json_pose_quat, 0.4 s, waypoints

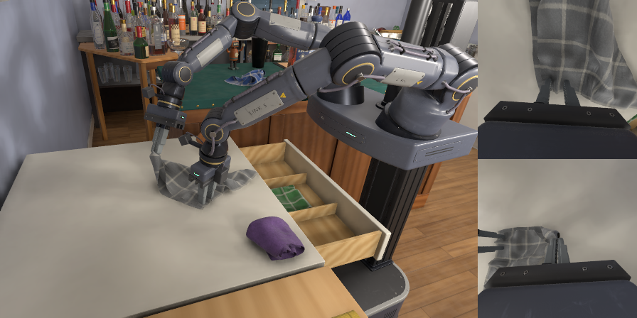R 715 -130 879, 39 31 -87, 62 -79 0, 2. L 621 27 795, 9 -14 -99, -85 -53 0, 24. Base. Camera 837 680 1301, -37 -79 -49, -91 41 4
{"right": {"position": [0.715, -0.130, 0.879], "rotation": [0.084, -0.914, -0.315, -0.243], "gripper": 0.002}, "left": {"position": [0.621, 0.027, 0.795], "rotation": [0.041, 0.871, -0.483, 0.075], "gripper": 0.024}, "base": [0.000, 0.000, 0.000]}

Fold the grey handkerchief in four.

{"right": {"gripper": 0.004}, "left": {"position": [0.621, 0.027, 0.794], "rotation": [0.041, 0.871, -0.483, 0.076]}}
